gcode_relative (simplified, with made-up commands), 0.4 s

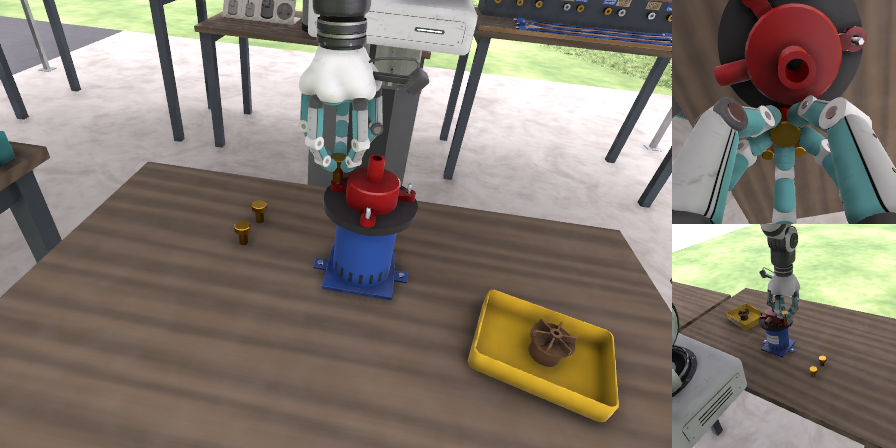R 524 31 194, 2 6 -100, 40 -91 -5, 20, tips 0 -18 147, 18 -7 147, 12 14 146, -10 15 146, -16 -6 146. Base. Camera 1047 106 475, -79 -11 -60, -19 98 7

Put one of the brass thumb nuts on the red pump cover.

G91 G1 X0.0 Y0.6 Z0.8 A0.0 B3.0 C-44.0 S5.7
M100 (middle) -1.3 1.8 0.5
M100 (ring) -1.0 0.4 -0.3
